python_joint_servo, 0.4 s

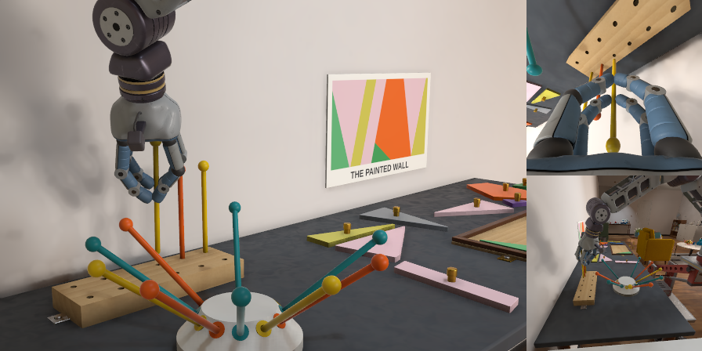R joints 82 53 69 -25 45 -26, 310 -771 156, -26 -30 -92, 77 -64 0, 0, tips 18 -6 146, 18 7 146, -18 9 147, -18 -11 147. Torso joints 429. Base. Camera 758 -49 326, -67 -72 -18, -74 68 0
arm.servo_j([1.427, 0.923, 1.208, -0.438, 0.780, -0.450])
arm.gripper.move(0.000)
arm.move_thumb(0.018, -0.006, 0.146)
arm.move_index(0.018, 0.007, 0.146)
arm.move_middle(-0.018, 0.009, 0.147)
arm.move_ring(-0.018, -0.011, 0.147)
torso.move(0.429)
base.move(0.000, 0.000, 0.000)

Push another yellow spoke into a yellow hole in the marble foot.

arm.servo_j([1.486, 0.805, 1.294, -0.252, 0.880, -0.463])
arm.move_thumb(0.018, -0.004, 0.145)
arm.move_index(0.018, 0.003, 0.144)
arm.move_middle(-0.018, 0.002, 0.145)
arm.move_ring(-0.018, -0.004, 0.145)
